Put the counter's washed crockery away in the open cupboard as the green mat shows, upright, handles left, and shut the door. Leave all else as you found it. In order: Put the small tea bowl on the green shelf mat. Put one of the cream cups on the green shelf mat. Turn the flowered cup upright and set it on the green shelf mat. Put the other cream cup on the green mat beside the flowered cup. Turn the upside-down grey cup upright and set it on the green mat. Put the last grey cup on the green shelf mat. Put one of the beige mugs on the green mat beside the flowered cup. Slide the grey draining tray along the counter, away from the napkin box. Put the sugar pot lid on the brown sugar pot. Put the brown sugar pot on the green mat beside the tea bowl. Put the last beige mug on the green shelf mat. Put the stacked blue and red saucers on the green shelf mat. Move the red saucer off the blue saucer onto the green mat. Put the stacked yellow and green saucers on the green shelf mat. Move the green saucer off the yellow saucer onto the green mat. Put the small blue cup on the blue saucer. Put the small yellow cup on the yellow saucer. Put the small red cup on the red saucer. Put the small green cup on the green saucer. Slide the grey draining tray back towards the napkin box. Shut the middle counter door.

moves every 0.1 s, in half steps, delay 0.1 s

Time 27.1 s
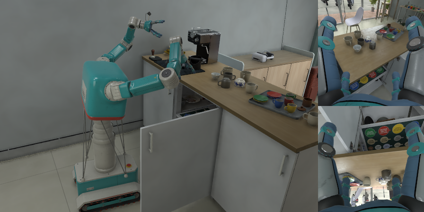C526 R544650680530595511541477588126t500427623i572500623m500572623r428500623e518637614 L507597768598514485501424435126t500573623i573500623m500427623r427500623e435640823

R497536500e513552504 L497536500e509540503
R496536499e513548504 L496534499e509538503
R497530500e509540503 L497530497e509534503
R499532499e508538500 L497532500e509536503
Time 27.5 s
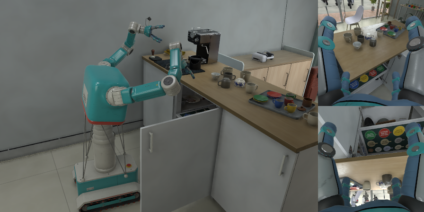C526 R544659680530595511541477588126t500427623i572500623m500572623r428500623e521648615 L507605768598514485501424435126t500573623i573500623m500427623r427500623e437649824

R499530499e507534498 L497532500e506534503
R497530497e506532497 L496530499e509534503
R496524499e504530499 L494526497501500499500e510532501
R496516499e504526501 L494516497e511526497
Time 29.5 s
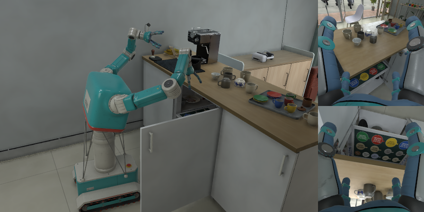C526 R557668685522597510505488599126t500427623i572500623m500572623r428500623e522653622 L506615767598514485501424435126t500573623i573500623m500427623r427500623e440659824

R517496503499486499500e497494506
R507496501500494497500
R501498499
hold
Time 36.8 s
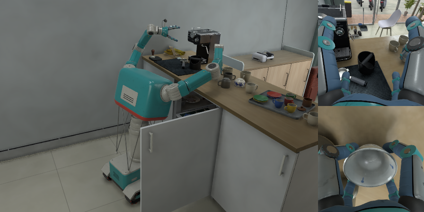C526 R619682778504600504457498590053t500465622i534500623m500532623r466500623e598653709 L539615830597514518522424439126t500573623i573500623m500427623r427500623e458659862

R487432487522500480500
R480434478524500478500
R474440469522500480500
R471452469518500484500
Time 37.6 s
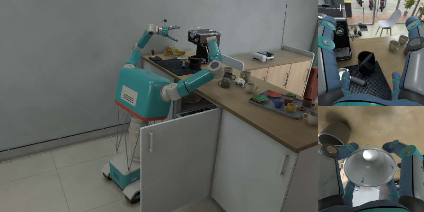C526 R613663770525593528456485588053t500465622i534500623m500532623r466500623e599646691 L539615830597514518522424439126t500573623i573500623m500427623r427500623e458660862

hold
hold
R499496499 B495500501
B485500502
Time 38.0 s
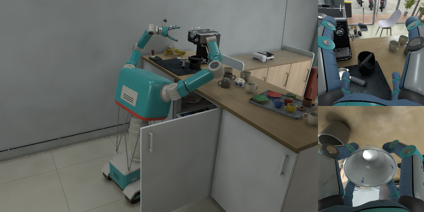C526 R612663771525593528456486588053t500465622i534500623m500532623r466500623e599646691 L539615830597514518522424439126t500573623i573500623m500427623r427500623e458660862

B475500505
B466499509
B457499512
B449499513
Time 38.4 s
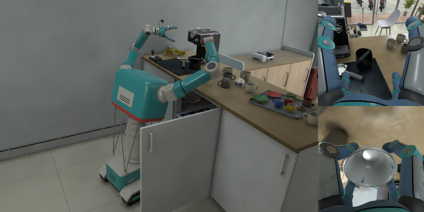C526 R605663765525593528455486588053t500465622i534500623m500532623r466500623e591646685 L531615824597514518522424439126t500573623i573500623m500427623r427500623e450659856

B442499513
B437500514
B433500515
B432499517
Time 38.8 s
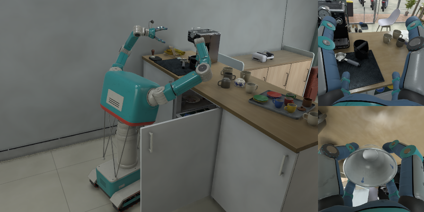C526 R585663752524593528453486587053t500465622i534500623m500532623r466500623e574646672 L510615810597514521524424440126t500573623i573500623m500427623r427500623e428659839

B431499518
B433500517
B437500517
B442500518
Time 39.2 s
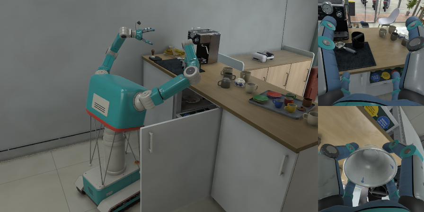C526 R562663736524593529451486586053t500465622i534500623m500532623r466500623e553646656 L485615792596514524525424440126t500573623i573500623m500427623r427500623e403659819

B448500518
B455500518
B464500517
B474500515
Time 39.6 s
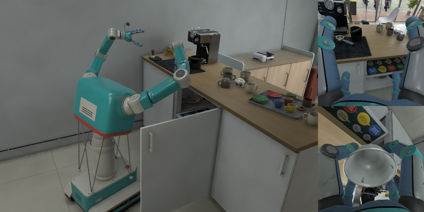C526 R544663724523593530449486585053t500465622i534500623m500532623r466500623e538646643 L466615777596514526527424441126t500573623i573500623m500427623r427500623e383660803

B484501514
hold
hold
hold
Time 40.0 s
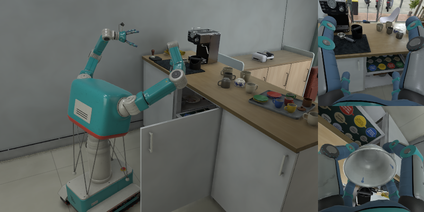C526 R538662721522593530447486583053t500465622i534500623m500532623r466500623e533646641 L458615773595514528528424441126t500573623i573500623m500427623r427500623e375659796

hold
hold
hold
hold
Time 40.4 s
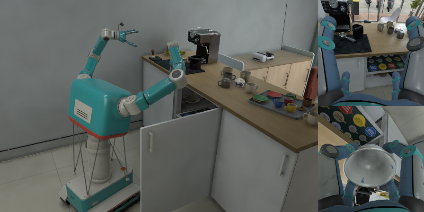C526 R537663722522593530446486583053t500465622i534500623m500532623r466500623e533646642 L458615773595514529529424442126t500573623i573500623m500427623r427500623e374659796

hold
B500500500
R499498499
R497502503
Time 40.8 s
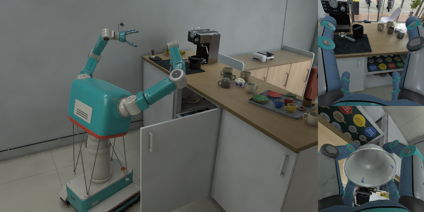C526 R538663722522593530446486583053t500465622i534500623m500532623r466500623e533646641 L458615773595514529529424442126t500573623i573500623m500427623r427500623e374660796

R497508509500498500500
R496516516501494501500e509522511
R495524520503492500500e513532515
R495534526503492500500e513536521
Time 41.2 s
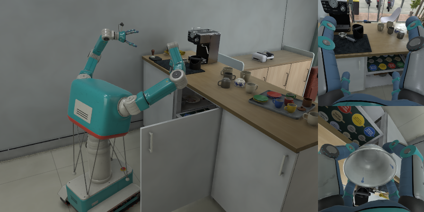C526 R537665724521593531445485582053t500465622i534500623m500532623r466500623e534648643 L458615773595514529529424442126t500573623i573500623m500427623r427500623e374660796

R492538531503490500500e512538522
R489548537503488500500e513550529
R488556541504486501500e513560535
R485562544506484503500e513572538
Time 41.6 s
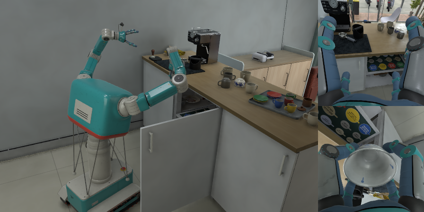C526 R536674731519592534439484577053t500465622i534500623m500532623r466500623e537657648 L458615773595514529529424442126t500573623i573500623m500427623r427500623e374659796

R482568544507484501500e511586538
R480574547507486501500e505598541
R478582548506488503500e497606544
R480586544506490503500e488614544
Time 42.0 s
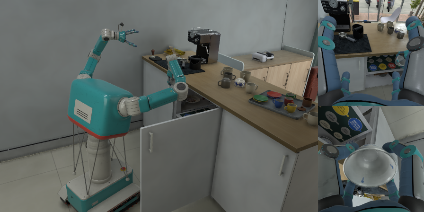C526 R532690741513591540431479569053t500465622i534500623m500532623r466500623e539675657 L458615773595514529529424442126t500573623i573500623m500427623r427500623e374660796

R482590536509494503500e479626539
R492590526510502504500e471632527
R506588511510512504500e462634516
R523588494509522503500e456630502
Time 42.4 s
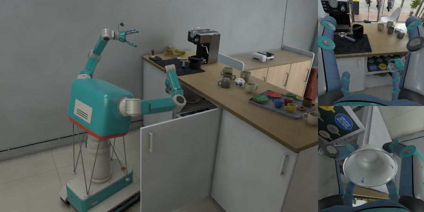C526 R529709750509589546429473565053t500465622i534500623m500532623r466500623e535701665 L458615773595514529529424442126t500573623i573500623m500427623r427500623e374659796

R536588477507530501500e453626488
R547586460508536500500e450618474
R554586447508538500500e448608461
R555582434506538500500e445598456
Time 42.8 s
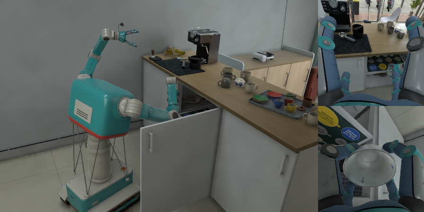C526 R537729746516586548444468576053t500465622i534500623m500532623r466500623e525728663 L458615773595514529529424442126t500573623i573500623m500427623r427500623e374660796

R551580427506538500500e443590453
R547578423506536500500e443582450
R541572420504534499500e441568451
R534568419504532499500e440560453
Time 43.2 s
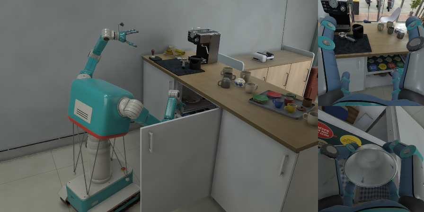C526 R550750728530584546470463588053t500465622i534500623m500532623r466500623e509751650 L458615773595514529529424442126t500573623i573500623m500427623r427500623e374660796

R527558423504528499500e444550457
R521554429501524499500e448542461
R517546436501522499500e453532465
R510536443501518499500e458526471
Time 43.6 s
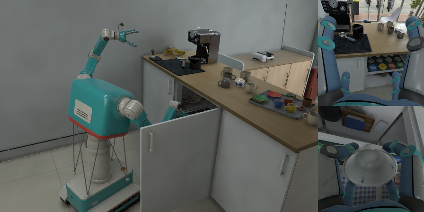C526 R555762714539583541486461591053t500465622i534500623m500532623r466500623e500759643 L458615773595514529529424442126t500573623i573500623m500427623r427500623e374660796

R508528452501514499500e464520477
R504522465501512499500e473514482
R504512476e483508489
R501504487500504500500
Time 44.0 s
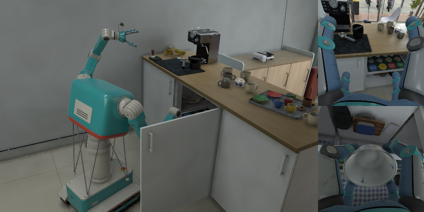C526 R557769703544582537496461592053t500465622i534500623m500532623r466500623e492763638 L458615773595514529529424442126t500573623i573500623m500427623r427500623e374660796

hold
hold
hold
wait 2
R500496500
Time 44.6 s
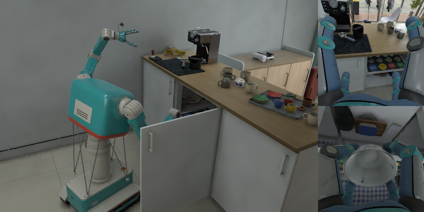C526 R558770702544582536498461592053t500465622i534500623m500532623r466500623e491764637 L458615773595514529529424442126t500573623i573500623m500427623r427500623e374660796

hold
R500494500
hold
R500496500
hold
B504500499
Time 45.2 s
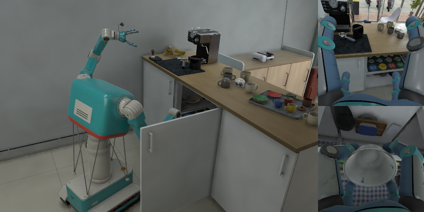C526 R558770702544582536498461592053t500465622i534500623m500532623r466500623e492764638 L458615773595514529529424442126t500573623i573500623m500427623r427500623e374660796

B512500497
B521500493
B530500489
B538499484
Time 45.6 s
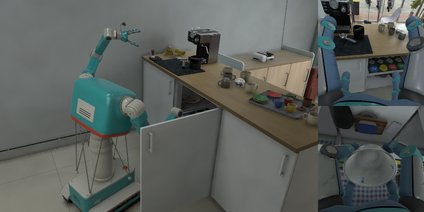C526 R562770706545582536498461592053t500465622i534500623m500532623r466500623e495764641 L463615778595514528528424442126t500573623i573500623m500427623r427500623e378660800

B545498481
B553498482
B558497484
B563496484
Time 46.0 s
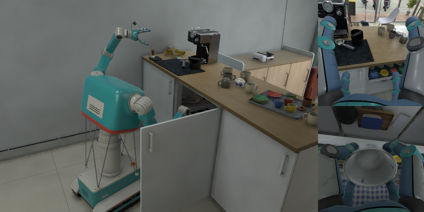C526 R579770713546582534503461592053t500465622i534500623m500532623r466500623e507764651 L483615790596514523525424440126t500573623i573500623m500427623r427500623e397660815

B567496486
B570495490
B570495490
B570495493
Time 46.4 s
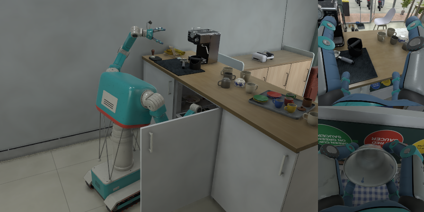C526 R606770721549582529511461591053t500465622i534500623m500532623r466500623e531764667 L517615806598514515520424438126t500573623i573500623m500427623r427500623e437660841

B568495497
B566495500
B560495502
B556495505
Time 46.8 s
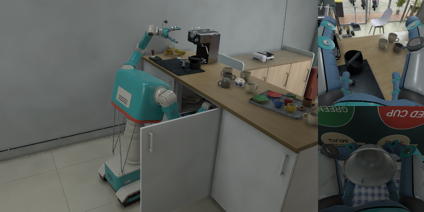C526 R627770728551582527516461591053t500465622i534500623m500532623r466500623e547764676 L543615818599514510517424437126t500573623i573500623m500427623r427500623e461660854

B549495507
B542495508
B533495511
B525495513
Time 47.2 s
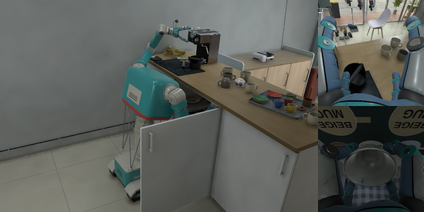C526 R644770733552582525520461590053t500465622i534500623m500532623r466500623e563764685 L564615826599514506514424437126t500573623i573500623m500427623r427500623e485659867

B516495515
hold
hold
hold
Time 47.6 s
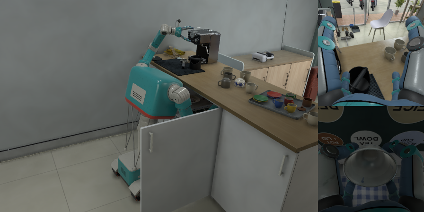C526 R649770740551582526517461590053t500465622i534500623m500532623r466500623e570764691 L566615831599514508516424437126t500573623i573500623m500427623r427500623e490659871

hold
hold
hold
hold
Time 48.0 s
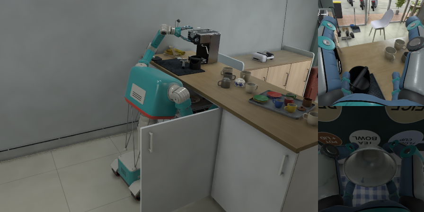C526 R648770740551582526517461590053t500465622i534500623m500532623r466500623e570764691 L566615831599514508516424437126t500573623i573500623m500427623r427500623e489660871

hold
R503498500497500506500 B500500500
R507500501493500513500i480499493r520499493
R513504501490500519500i480499493r520499493
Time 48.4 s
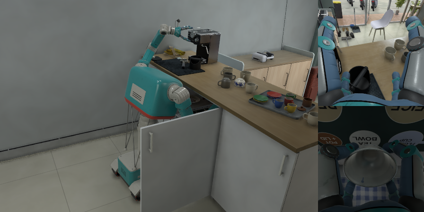C526 R649770740549584525518462591053t500465622i534500623m500532623r466500623e571763691 L566615831599514508516424437126t500573623i573500623m500427623r427500623e489660871

R516504501489500523500i480499493r520499493
R517504503486500526500i480499493r520499493
R520506502485500527500i480499494r520499493
R518506501486500529500i480499494r520499493
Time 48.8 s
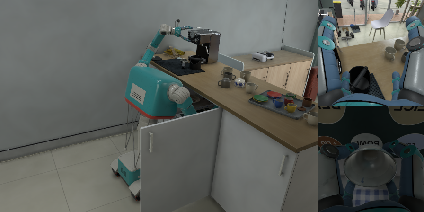C526 R652772741533593517524475594053t500465622i534500623m500532622r466500623e580758696 L566615831599514508516424437126t500573623i573500623m500427623r427500623e489660871

R518506501486502529500i480499494r520499493
R520506505486502526500i480499493r520499493
R520506505486500526500i480499493r520499493
R517506505489500523500i480499493r520499493
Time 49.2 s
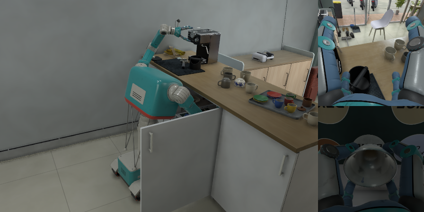C526 R656775741513599506528490595053t500465622i534500623m500532623r467500623e591750702 L566615831599514508516424437126t500573623i573500623m500427623r427500623e489660871

R516506507492500517500i480499493r520499493
R513504504495500511500i480499494r520499493
R509502503496500507500i480499494r520499493
Ri480499494r520499493
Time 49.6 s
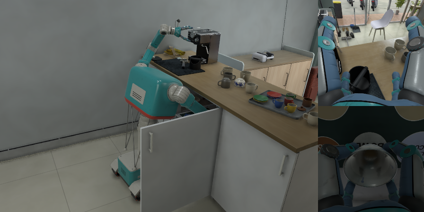C526 R659777742500600501529499596053t500465622i534500623m500532622r467500623e598742706 L566615831599514508516424437126t500573623i573500623m500427623r427500623e489660871

R500498500i480499493r520499493
Ri480499493r520499493
Ri480499493r520499493
Ri480499494r520499493
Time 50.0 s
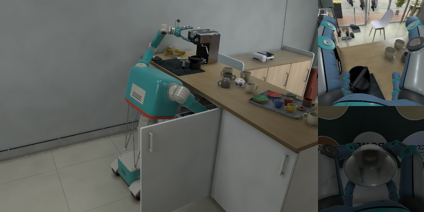C526 R659777742500600500529500596053t500465622i534500623m500532622r467500623e599741706 L566615831599514508516424437126t500573623i573500623m500427623r427500623e489660871

R499500499i480499494r520499493
R499502499i480499494r520499493
R500504500i480499493r520499493
R499504501i480499493r520499493
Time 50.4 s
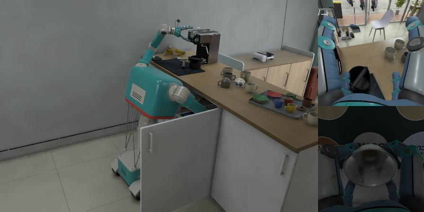C526 R659778742500600500529500596053t500465622i534500623m500532623r467500623e599741706 L566615831599514508516424437126t500573623i573500623m500427623r427500623e489660871

R499502501i480499493r520499493
R499502499i480499494r520499493
R499504499i480499494r520499493
R499504499i480498494r520499493
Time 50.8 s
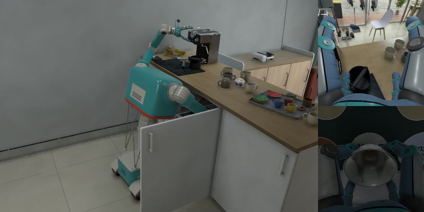C526 R659779742500600500529500596053t500465622i534500623m500532623r467500623e598742706 L566615831599514508516424437126t500573623i573500623m500427623r427500623e489660871

R499504499i480498493r520498493
R499504499i480498493r520498493
R499496499i480498494r520498494
Ri480498494r520498494
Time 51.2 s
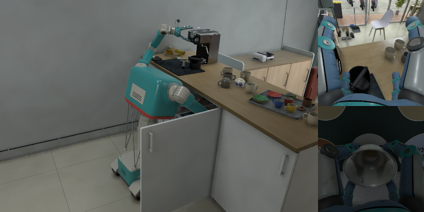C526 R659780742500600500529500596053t500465622i533500623m500532622r467500623e598742706 L566615831599514508516424437126t500573623i573500623m500427623r427500623e489660871

Ri480498494r520498493
Ri480498494r520498493
Ri480498493r520498493
Ri480498493r520498493
Rt500510498i485499496m500486496r515499496
Rt500503499i495500499m500495499r505500499
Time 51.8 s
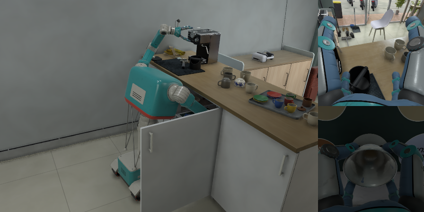C526 R659780742500600500529500596053t500465622i534500623m500532622r467500623e598742706 L566615831599514508516424437126t500573623i573500623m500427623r427500623e489660871

Rt500499500i501500500m500501500r499500500
Rt500498500i502500500m500502500r498500500
Rt500497500i503500500m500503500r497500500
Rt500496500i504500500m500504500r496500500
Rt500488500i512500500m500514500r488500500
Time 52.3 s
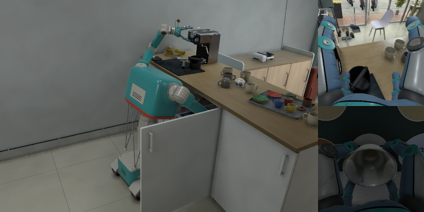C526 R659780742500600500529500596059t500462623i536500623m500535623r463500623e598742706 L566615831599514508516424437126t500573623i573500623m500427623r427500623e489660871

Rt500487500i515500500m500517500r485500500
hold
Rt500495500m500508500
hold
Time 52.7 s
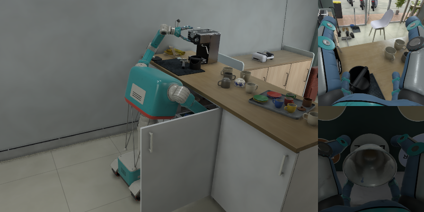C526 R659780742500600500529500596087t500449623i550500623m500550623r450500623e598742706 L566615831599514508516424437126t500573623i573500623m500427623r427500623e489660871

hold
R500498500501500499500
R500496500504500493500
R499494499507500487500
R496490499511500480500
